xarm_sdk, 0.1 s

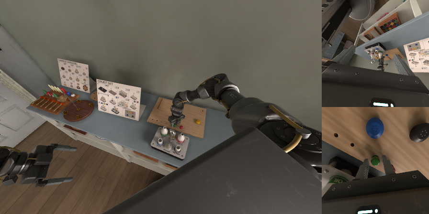R 489 -347 36, 1 0 -100, 1 -100 0, 38. L 389 249 319, -7 -57 -82, 99 -13 0, 110. Base. Camera 119 -34 815, 58 -29 -76, -45 -89 0
right.set_servo_cartesian([488.8, -347.0, 36.0, 179.9, -0.4, 0.7])
right.set_gripper_position(293)
left.set_servo_cartesian([388.9, 249.4, 319.3, 179.7, 35.1, 82.4])
left.set_gripper_position(850)
base.move(0.0, 0.0, 0.0)

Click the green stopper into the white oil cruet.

right.set_servo_cartesian([488.2, -346.8, 36.0, 179.9, -0.4, 0.7])
right.set_gripper_position(0)
left.set_servo_cartesian([388.8, 249.3, 319.3, 179.8, 35.2, 82.3])
base.move(-0.1, 0.0, 0.0)
